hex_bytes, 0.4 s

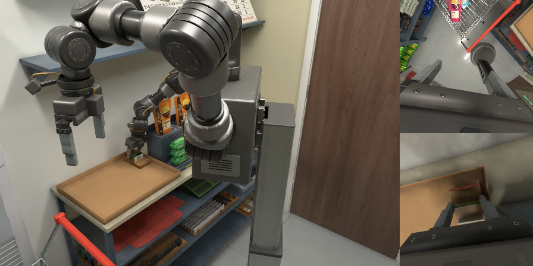R -357 920 1586, -27 94 21, 63 0 78, 59. L -241 348 634, 0 100 0, 21 0 98, 110. Base. Camera 1822, 0 45 89, 100 0 0

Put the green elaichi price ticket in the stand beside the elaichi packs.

88C800683800800800AC4800800800800800800000800800800
